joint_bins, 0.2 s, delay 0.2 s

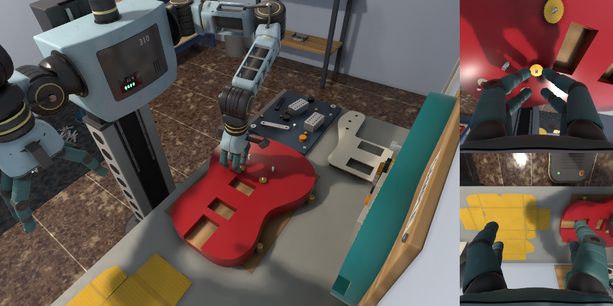R joints 0 107 28 114 -62 106 123, 354 -361 321, 0 0 -100, 0 100 0, 112, tips 19 -66 131, 19 66 131, -19 66 131, -19 -66 131. L joints 91 23 -103 101 -86 78 0, 404 28 66, -9 -2 -100, 23 -97 0, 15, tips 19 16 131, 19 -16 131, -19 -15 131, -19 15 131. Torso joints 685. Base. Camera 777 -415 684, -47 53 -71, 80 60 -7

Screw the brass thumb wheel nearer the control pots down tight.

128 128 128 128 128 128 128 255 128 128 128 128 128 128 128 128 128 128 128 128 130 127 126 127 125 122 208 35 128 128 128 128 128 128 128 128 128 128 128 128 128 128 128 128
